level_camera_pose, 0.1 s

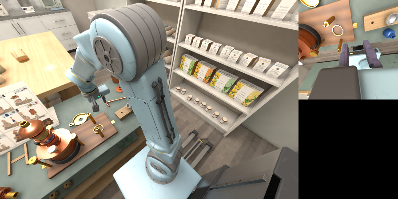R -266 449 363, -5 100 6, 76 0 65, 33. Base. Camera 643, 0 75 66, 100 0 0
R433612341495600506576500565033 B500500500

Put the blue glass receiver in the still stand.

R444619346496600505577500564033
